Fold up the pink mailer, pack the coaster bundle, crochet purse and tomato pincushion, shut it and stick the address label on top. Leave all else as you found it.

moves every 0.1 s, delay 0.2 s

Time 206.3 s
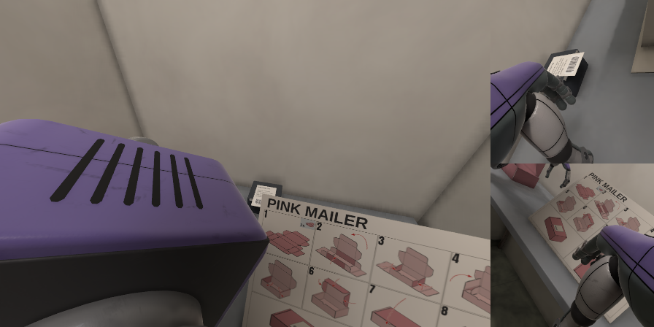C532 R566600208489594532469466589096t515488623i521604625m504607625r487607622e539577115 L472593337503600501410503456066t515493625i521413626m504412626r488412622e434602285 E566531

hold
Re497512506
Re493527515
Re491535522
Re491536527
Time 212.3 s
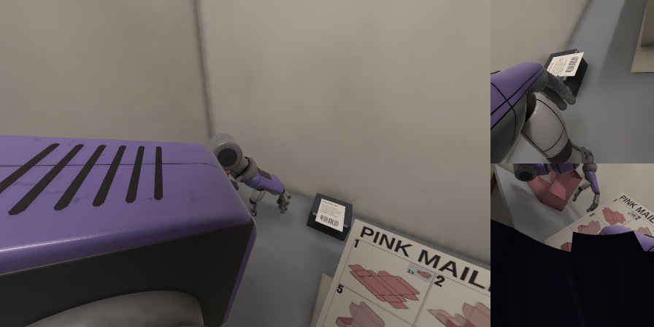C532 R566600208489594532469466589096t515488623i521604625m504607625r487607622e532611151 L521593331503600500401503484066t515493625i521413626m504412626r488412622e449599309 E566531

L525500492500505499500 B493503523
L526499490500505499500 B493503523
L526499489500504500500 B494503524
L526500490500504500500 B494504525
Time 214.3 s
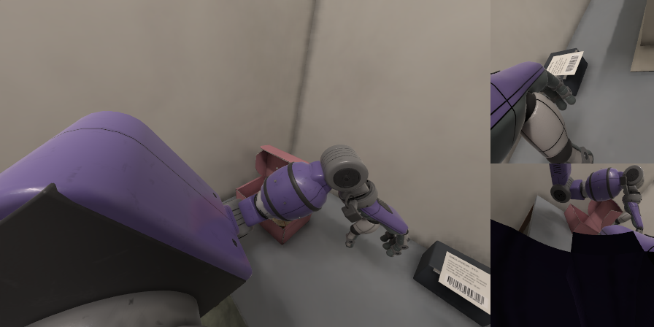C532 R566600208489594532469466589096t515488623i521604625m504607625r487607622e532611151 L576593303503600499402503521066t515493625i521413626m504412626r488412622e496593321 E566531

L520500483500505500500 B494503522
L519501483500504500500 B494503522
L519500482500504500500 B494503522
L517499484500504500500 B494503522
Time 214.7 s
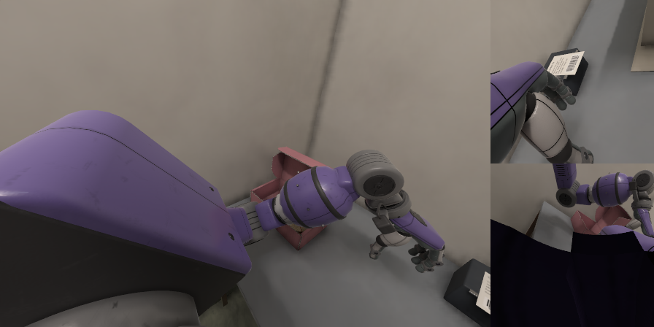C532 R566600208489594532469466589096t515488623i521604625m504607625r487607622e532611151 L585593296503600499404503528066t515493625i521413626m504412626r488412622e505592318 E566531

L517500484500504499500 B494503521
L517500483500504499500 B494503521
L516500483499504500500 B494503520
L515499484500504500500 B495503519
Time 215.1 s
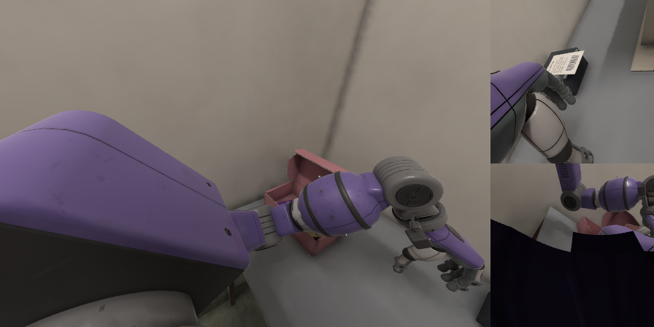C532 R566600208489594532469466589096t515488623i521604625m504607625r487607622e532611151 L593593288503600499406503534066t515493625i521413626m504412626r488412622e513591314 E566531

L514500484500504500500 B495503519
L515500484500504499500 B495503519
L513500484500503499500 B495503518
L512500485500503500500 B495502517
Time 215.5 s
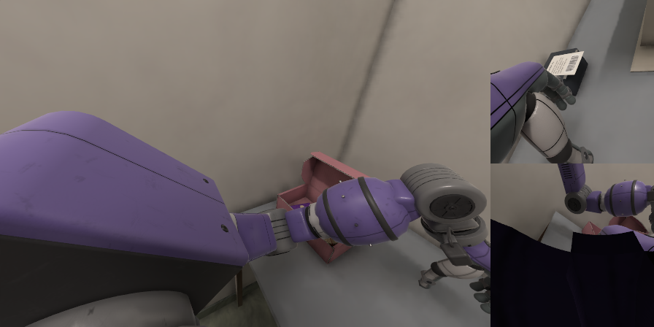C532 R566600208489594532469466589096t515488623i521604625m504607625r487607622e532611151 L600593281503600499408503540066t515493625i521413626m504412626r488412622e520589310 E566531

L512500486500503500500 B495502517
L511500486500503500500 B496502516
L510500486500503500500 B496502515
L510500488500503500500 B496502514
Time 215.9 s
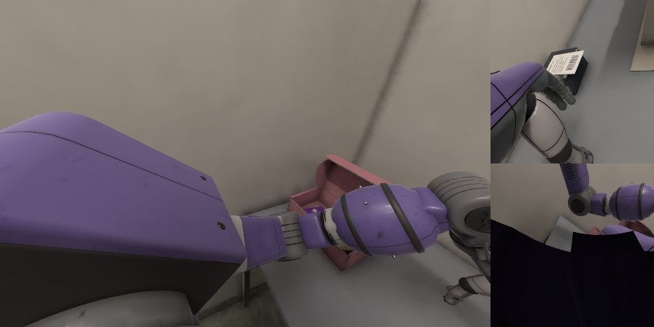C532 R566600208489594532469466589096t515488623i521604625m504607625r487607622e532611151 L605593274503600499410503544066t515493625i521413626m504412626r488412622e525587306 E566531

L510499487500503499500 B496502514
L508499488500502499500 B497502512
L507501489500502500500 B497502511
L508501490500502500500 B497502511
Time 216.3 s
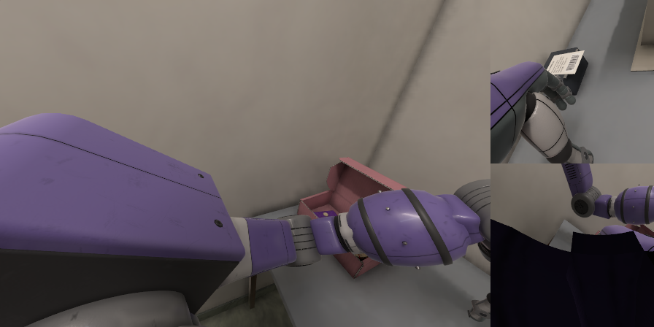C532 R566600208489594532469466589096t515488623i521604625m504607625r487607622e532611151 L610593269503600499413503549066t515493625i521413626m504412626r488412622e530585303 E566531

L507500491500502500500 B497502511
L506499491500502500500 B497501510
L505500492500502500500 B498501508
L504500492 B498501507
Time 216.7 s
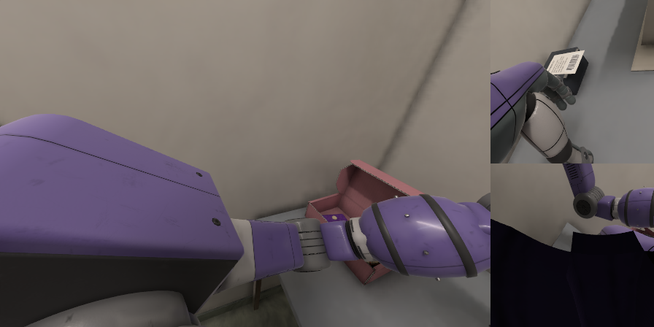C532 R566600208489594532469466589096t515488623i521604625m504607625r487607622e532611151 L613593264503600499414503551066t515493625i521413626m504412626r488412622e533584299 E566531

L504500494500501500500 B498501507
L503500495 B498501506
L503500495500501499500 B499501505
L503500496 B499501504
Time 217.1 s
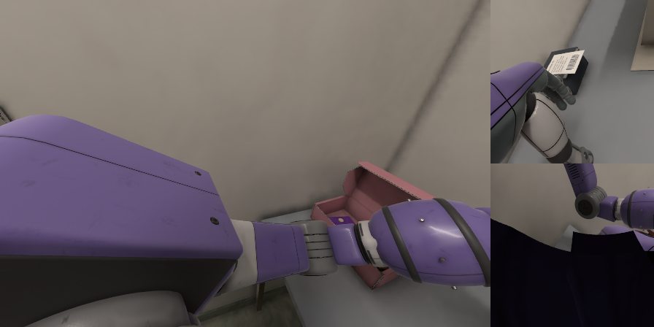C532 R566600208489594532469466589096t515488623i521604625m504607625r487607622e532611151 L615593261502600499415503553066t515493625i521413626m504412626r488412622e535583297 E566531

L502500497499501500500 B499500503
L501500498 B499500502
hold
L501500500
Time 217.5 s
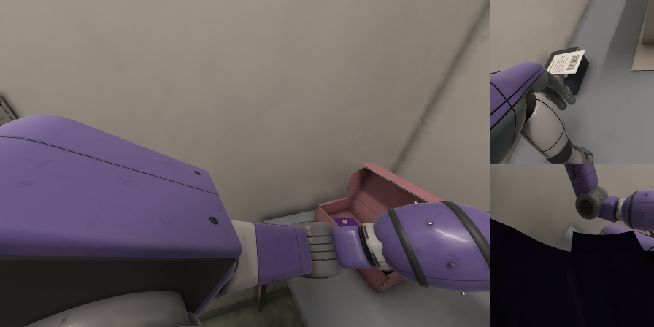C532 R566600208489594532469466589096t515488623i521604625m504607625r487607622e532611151 L616593259503600498416504554066t515493625i521413626m504412626r488412622e536582296 E566531

hold
hold
hold
hold
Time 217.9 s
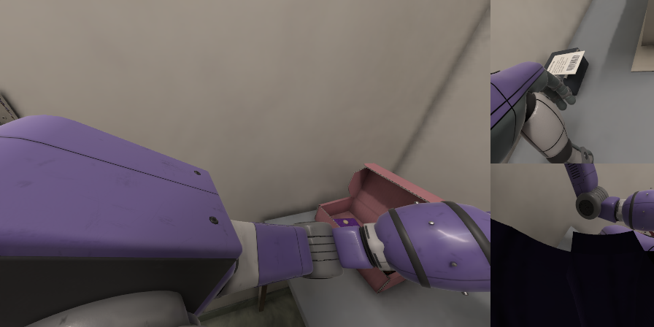C532 R566600208489594532469466589096t515488623i521604625m504607625r487607622e532611151 L617593259503600498416504554066t515493625i521413626m504412626r488412622e536582296 E566531

E498500
E484500
E456500
E422500
E391500
E370500
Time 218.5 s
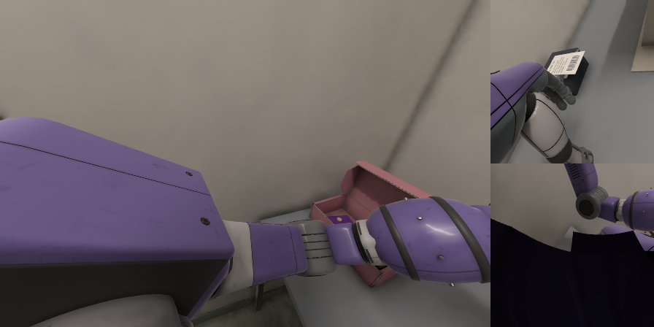C532 R567600212487594531464466587096t515488623i521604625m504607625r487607622e536611153 L614593266503600498413504549066t515493625i521413626m504412626r488412622e531582298 E562531

E363500
E370500
E389500
E420500
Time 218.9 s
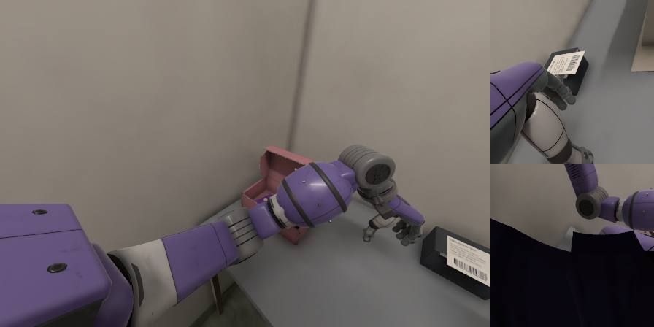C532 R565600245473594521426466558096t515488623i521604625m504607625r487607622e568611179 L581593315504600500400504500066t515493625i521413626m504412626r488412622e493582303 E533531

hold
hold
hold
hold
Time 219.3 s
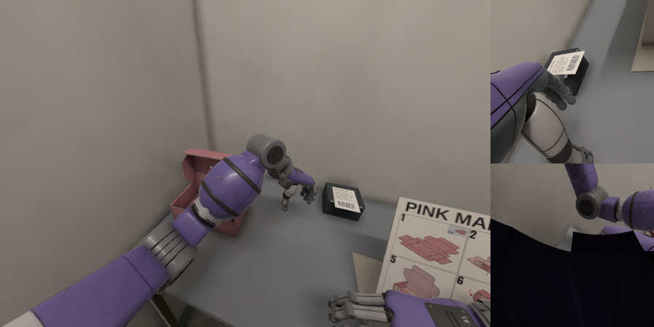C532 R553600268467594509409466524096t515488623i521604625m504607625r487607622e581611208 L540593339504600501408504461066t515493625i521413626m504412626r488412622e464582293 E510531

hold
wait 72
R492498513499508499500e508496501 L488485504498493501500e487486510
R484496525497516497500e516492503 L475470508495485503500e475471519
R480495529497518496500e515492509 L470464510494482503500e473463520
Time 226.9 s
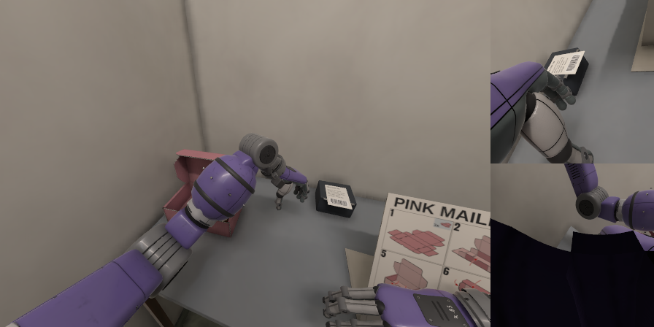C532 R552600269467594508409466522096t515488623i521604625m504607625r487607622e581611210 L537593339504600501409504459066t515493625i521413626m504412626r488412622e462582292 E509531

R480495530497519497500e505497517 L470465510494482503500e480468515
R481495530497519497500e495502524 L471465510494483503500
R480495529497519497500e489504528 L471465510494483503500
R480495529498519497500e487503530 L471466511494482503500
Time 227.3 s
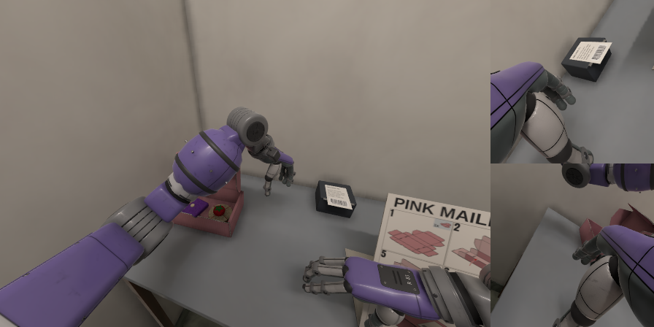C532 R545598281474596511416472547096t515488623i521604625m504607625r487607622e587608214 L525579343500600494422496438066t515493625i521413626m504412626r488412622e452569299 E509531

R480495530498519497500e485502533 L470467513495482502500
R481495531497518497500e482500535 L467473521495484499500
R481496532496518498500 L464480530495484495500
R480500540494516500500 L462483533496484493500
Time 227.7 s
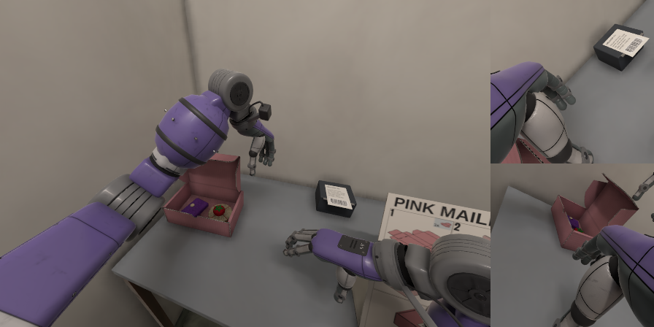C532 R537596294483598512431479570096t515488623i521604625m504607625r487607622e581609228 L512564348499599485441487420066t515493625i521413626m504412626r488412622e449559303 E509531

R480504548492515503500 L462484534496483493500
R480507552491514504500e484487538 L464494533494484493500
R480507552491514504500e493481537 L467505531492486493500
R481507552491514505500e499476538 L467511530490486493500
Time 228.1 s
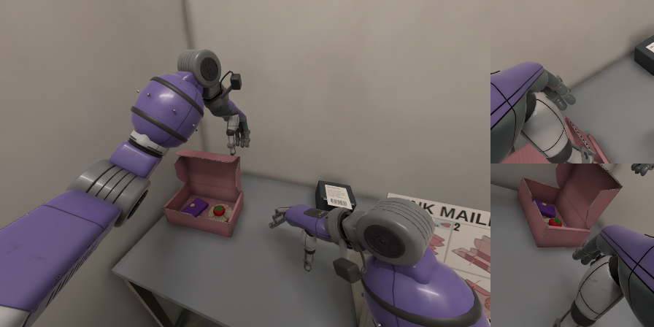C532 R528596311485599506450487586096t515488623i521604625m504607625r487607622e572607245 L497556361513597479461485409066t515493625i521413626m504412626r488412622e444552303 E509531

R481507552491514505500e501472537 L470512527491487493500
R481507552491514505500e499468537 L481517514493492497500
R481506552491514505500e495465536 L493521500496497500500
R482507552491515505500e485465535 L499516496498500501500
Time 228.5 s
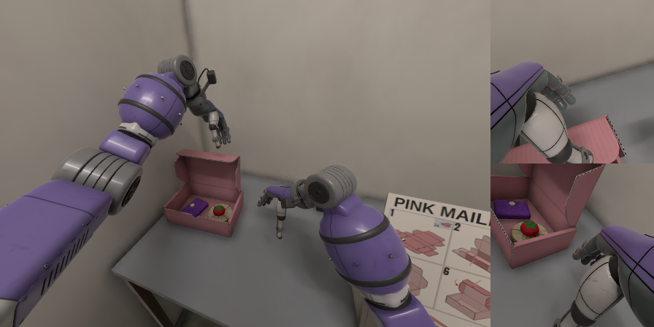C532 R520600333479598494469499595096t515488623i521604625m504607625r487607622e570596261 L483559373529591469479475406066t515493625i521413626m504412626r488412622e443546304 E509531

R483508550492514504500
R482518535495509505500 L500500500
R483526517497503506500
R486520509497498511500
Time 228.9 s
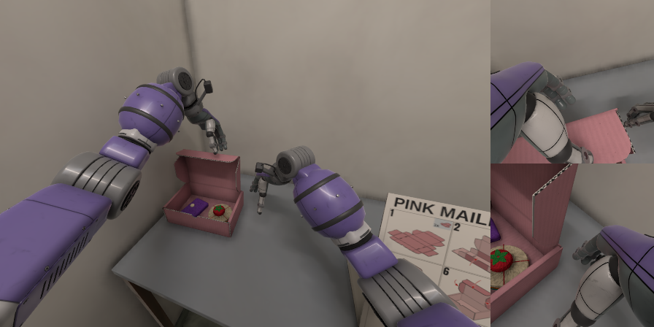C532 R512603355471595485489512599096t515488623i521604625m504607625r487607622e563582277 L481565373530589466481471406066t515493625i521413626m504412626r488412622e442549303 E509531

R488509508496496515500
R488504507495495517500
R488503505495495517500e493490507
R490503503496496514500e497489507
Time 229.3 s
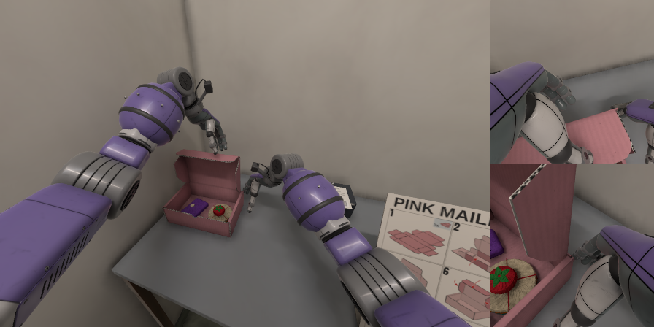C532 R504611360457588478486517598096t515488623i521604625m504607625r487607622e556580279 L481565373529590466481471406066t515493625i521413626m504412626r488412622e442549304 E509531

R492502503496498510500e498489506
R489501500496498508500e496491506
R486500498497498508500e495493505
R491500499
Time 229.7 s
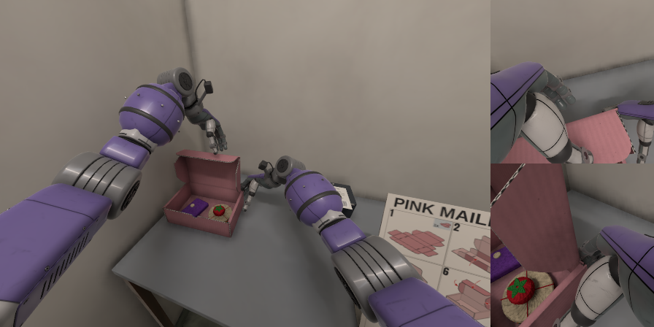C532 R499611362441575469476520595096t515488623i521604625m504607625r487607622e553575282 L481565373529590466481471406066t515493625i521413626m504412626r488412622e442549304 E509531

Ri500501500
Ri501502499
R500500500
Ri500501500
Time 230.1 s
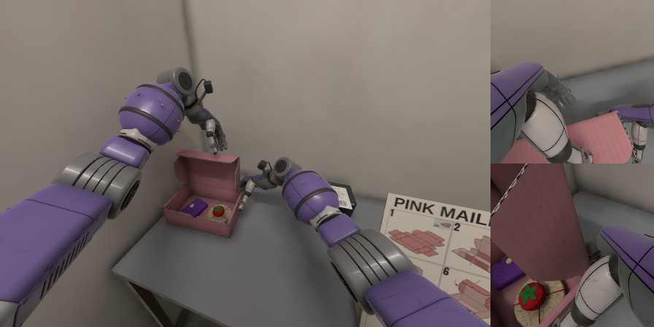C532 R495611361437570466473521594096t515488623i521605624m504607625r487607622e552573283 L481565373529590466481471406066t515493625i521413626m504412626r488412622e442549304 E509531

hold
hold
L500500501
hold
hold
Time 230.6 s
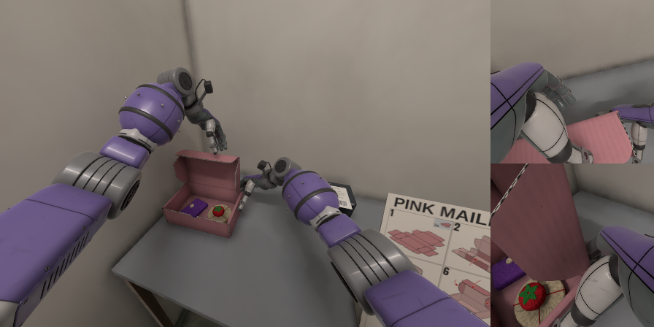C532 R495611361437570466473521594096t515488623i521606624m504607625r487607622e552573283 L481565373529589466481471406066t515493625i521413626m504412626r488412622e442549304 E509531

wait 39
Le506504500
hold
Le507504500
hold
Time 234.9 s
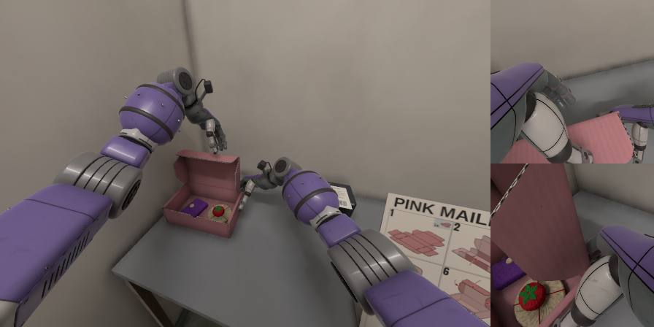C532 R495611361437570466473521594096t515488623i521606624m504607625r487607622e552573283 L481565374529590467481471406066t515493625i521413626m504412626r488412622e443549304 E509531

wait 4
L500500500
hold
Lt500499500m500501500r500501500
L499503497500499500500t500494500i500506500m500507500r500506500
L498507492501499501500t500488500i500511500m500512500r500512500
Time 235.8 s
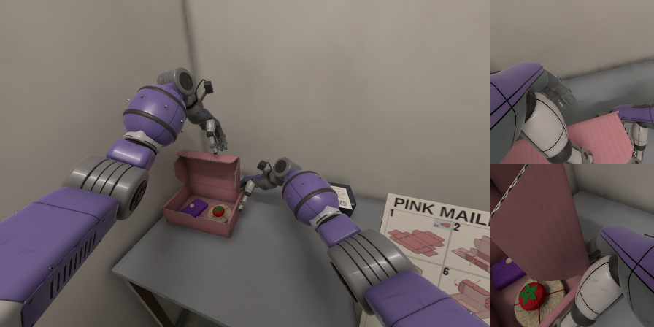C532 R495611361437570466473521594096t515488623i521606624m504607625r487607622e552573283 L481565374529590466481471406066t515493625i521413626m504412626r488412622e445550304 E509531

L498510491i500511500m500512500r500512500
L499509493500499500500t500491500m500505500r500506500
L499510496t500497500i500506500m500505500r500505500
L499512497t500497500
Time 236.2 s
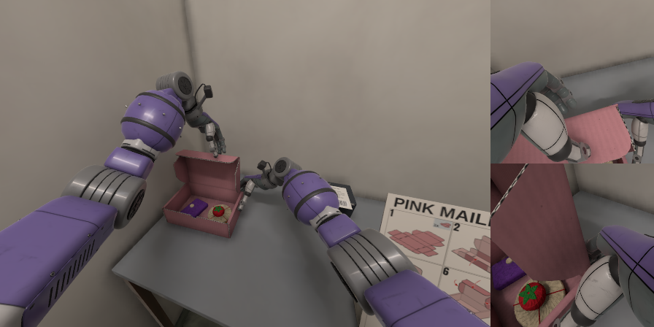C532 R495611361437570466473521594096t515488623i521606624m504607625r487607622e552573283 L481568371529590468482472406046t515484625i521422626m504423626r488422622e443555303 E509531

L500512499499499500500t500491498i500507499m500504499
L500511501t502476494i499514497m500508498r500504499
L501510502500499501500i499512497
L501509502500499501500t501487497i500506499
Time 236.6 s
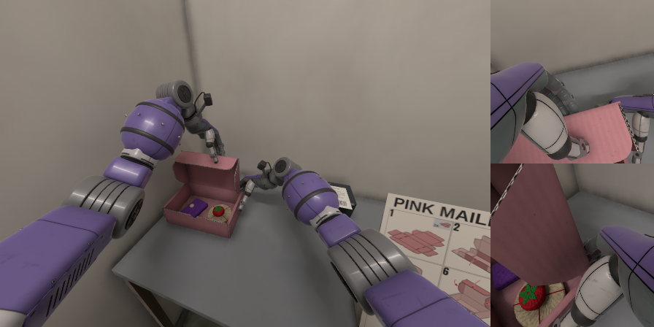C532 R495611361437570466473521594096t515488623i521606624m504607625r487607622e552573283 L480572370529590467483471406037t515481625i521429625m504428625r488426622e441559301 E509531

L501508503t499500500i500500501m500502500
L501508503500499501500t499504501i500498501
L499508496505499500500
L497507487512500499500t498502501
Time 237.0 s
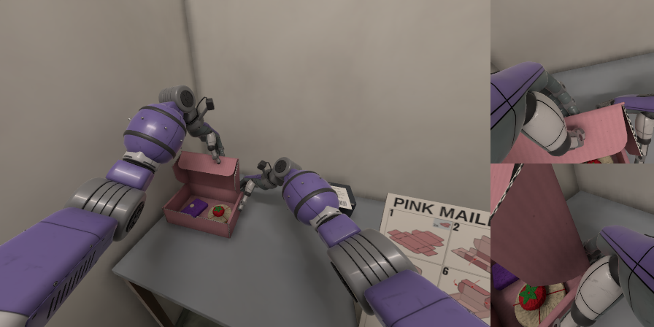C532 R495611361437570466473521594096t515488623i521606624m504607625r487607622e552573283 L481575371529590468485471405017t517467622i521437624m505433624r488429621e442560301 E509531

L495507480516500499500t499500501i500498501m500500501r500499500
L494508478516500499500t499501501m499499501
L494510478516501499500i500498500
L495510480516500499500t499501500
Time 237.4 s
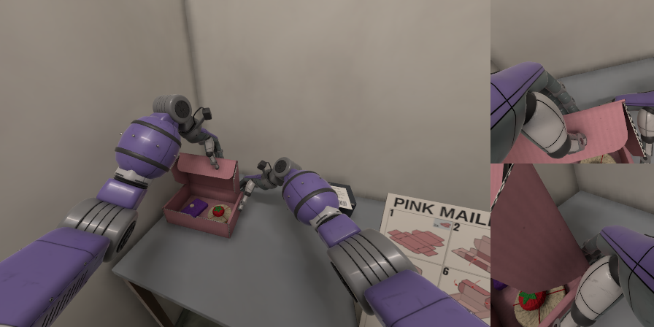C532 R495611361437570466473521594096t515488623i521606624m504607625r487607622e552573283 L480577367530594482485486402025t516474624i521435625m505433625r488429621e435571296 E509531

L495512480516500499500i500499500r500499501
L495514481516500499500
L496515482516499499500
L496516482516499499500r500501500
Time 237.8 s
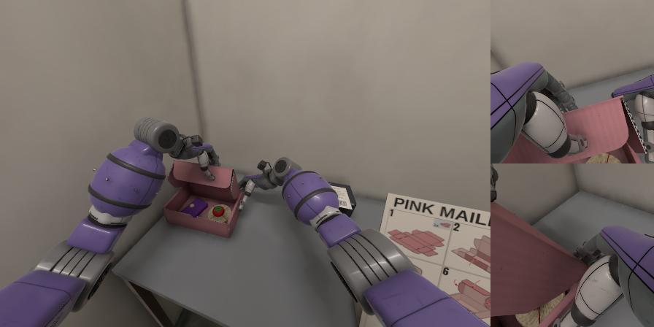C532 R495611361437570466473521594096t515488623i521606624m504607625r487607622e552573283 L477581359531595506485511402029t515476624i521433625m504431626r488428621e425585283 E509531

L496517483517499499500
L497518485517499499500t500499500
L497519486517498499500e491521456
L497521487517498499500t500499500
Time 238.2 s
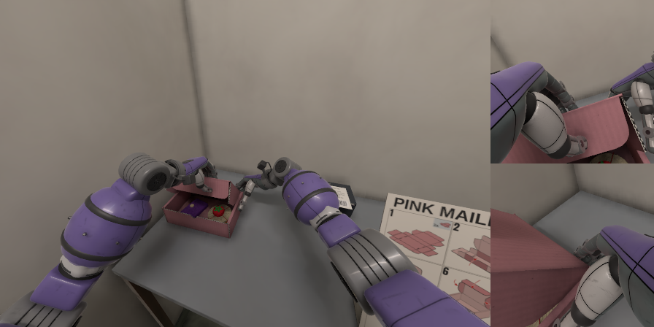C532 R495611361437570466473521594096t515488623i521606624m504607625r487607622e552573283 L476586352532590530486536408030t515477624i521432625m504430626r488427622e419596267 E509531

L498521488516498499500t500499500i500499500
L498522489516497499500
L498522491517497498500
L499522493517497498500
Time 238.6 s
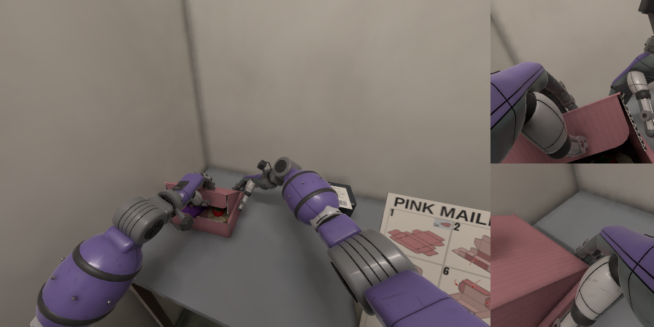C532 R495611361437570466473521594096t515488623i521606624m504607625r487607622e552573283 L475593347532579552489558419031t515477624i521432625m504430626r488428622e417605248 E509531

L499517495511498499500
L500509498505499500500
hold
hold
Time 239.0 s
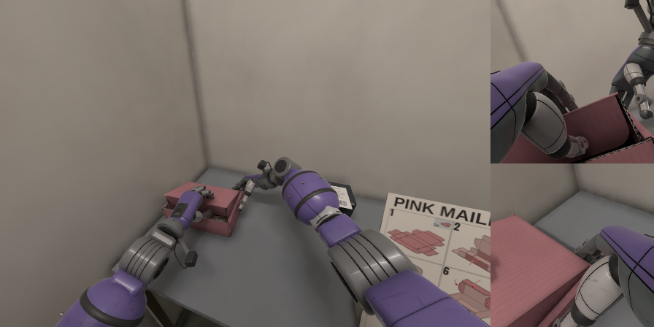C532 R495611361437570466473521594096t515488623i521606624m504607625r487607622e552573283 L474601344532565569494575434033t515478624i521431625m503430626r488428622e424611231 E509531

hold
hold
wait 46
Re494502500
Re490503499
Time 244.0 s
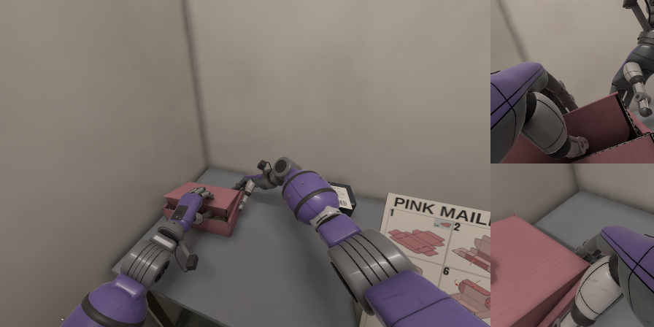C532 R495611361437570466473521594096t515488623i521606624m504607625r487607622e552573283 L474601344531564570494575435033t515478624i521431625m503430626r488428622e425611230 E509531

Re488503499
Ri500499500e488503499
hold
hold
